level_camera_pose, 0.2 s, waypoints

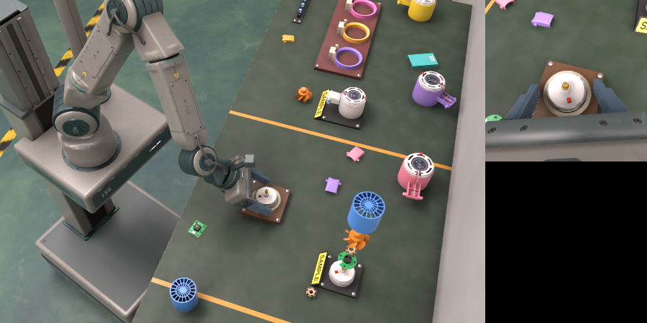R 57 1104 677, 70 71 2, 3 0 -100, 80. Base. Camera 1140, 0 82 58, 100 0 0
R514776419570571502503500400080 B500500500

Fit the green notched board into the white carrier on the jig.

R514773419570572502503500400080
